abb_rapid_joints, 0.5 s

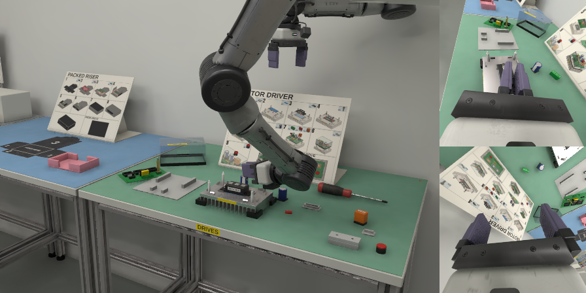R joints 69 23 -84 94 -109 89 -110, 513 -59 1233, 0 0 -100, 0 100 0, 94. L joints 32 20 -113 75 -40 -94 -45, 389 155 960, 95 25 -21, 25 -97 0, 8. Torso joints 690. Base. Camera -542 782 1349, 83 -48 -28, -49 -87 1
T_ROB_R: MoveAbsJ [69.1,23.3,-84.1,94.0,-109.3,88.8,-110.2], vmax, fine, tool0;
T_ROB_R: g_MoveTo 94.0;
T_ROB_L: MoveAbsJ [31.8,20.2,-113.2,74.9,-39.7,-94.3,-45.4], vmax, fine, tool0;
T_ROB_L: g_MoveTo 7.8;
Set_torso [689.8];
Set_base [0.0,0.0,0.0];

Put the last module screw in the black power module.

T_ROB_L: MoveAbsJ [28.3,15.5,-112.9,64.3,-41.8,-94.9,-41.3], vmax, fine, tool0;
T_ROB_L: g_MoveTo 0.0;
Set_base [0.2,0.0,0.0];
